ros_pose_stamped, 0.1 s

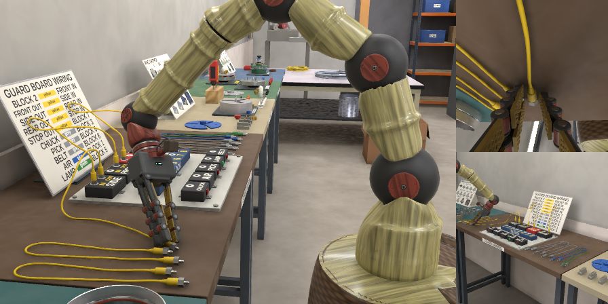R 481 -130 886, -14 64 -75, -82 -50 -28, 23. Base. Camera 573 812 1322, -22 -94 -27, -97 22 1
pose: {position: {x: 0.4805, y: -0.1296, z: 0.8856}, orientation: {x: -0.839, y: 0.417, z: 0.220, w: 0.274}}
gripper: {position: 0.0234}
base: {forward: 0.0000, left: 0.0000, turn_left: 0.000}

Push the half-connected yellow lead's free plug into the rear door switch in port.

pose: {position: {x: 0.4809, y: -0.1289, z: 0.8831}, orientation: {x: -0.840, y: 0.416, z: 0.216, w: 0.274}}
gripper: {position: 0.0000}
base: {forward: 0.0000, left: -0.0001, turn_left: 0.000}
